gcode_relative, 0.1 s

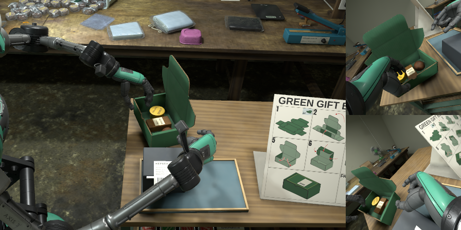R 615 -137 950, -4 89 -45, 100 6 2, 29, tips 15 16 124, 15 77 125, 6 44 74, -10 40 66, -22 39 59. L 523 83 915, 15 -26 -95, -98 10 -18, 36, tips 15 -21 124, 21 -72 125, 4 -72 125, -12 -73 121, -28 -75 109. Base. Camera 288 -811 1639, 28 72 -64, 94 -32 6

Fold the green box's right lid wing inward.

T1 G91 G1 X21.1 Y4.7 Z-2.1 A2.7 B0.1 C-0.3 S29.0
T2 G91 G1 X0.0 Y0.0 Z0.0 A0.0 B0.0 C0.0 S35.5
